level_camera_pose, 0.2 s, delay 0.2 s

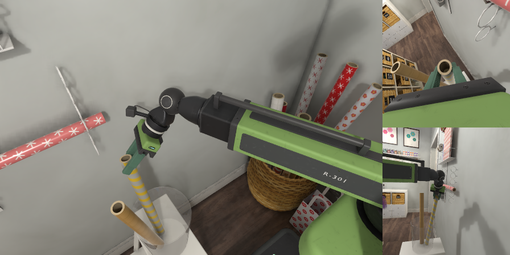R -209 656 440, -59 75 -30, -29 14 95, 32. Camera 1719, -1 74 67, 100 2 0
R448664360441575470471514595032

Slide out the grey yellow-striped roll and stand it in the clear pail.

R447664359441576471471514595023
